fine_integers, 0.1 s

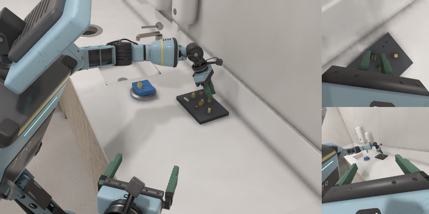R 488 -151 400, 3 100 -7, 100 -3 1, 110. L 576 646 64, 48 -8 -87, -19 -98 -1, 28. Base. Camera 604 -612 917, -16 78 -61, 97 23 5
48840,-15102,40024,-12786,-12518,-11999,11000,57638,64596,6368,29929,-2881,7789,2771,0,0,0

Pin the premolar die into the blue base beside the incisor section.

48840,-15101,40023,-12788,-12520,-11998,11000,57640,64605,6173,29900,-2932,7728,2771,7,-7,-3
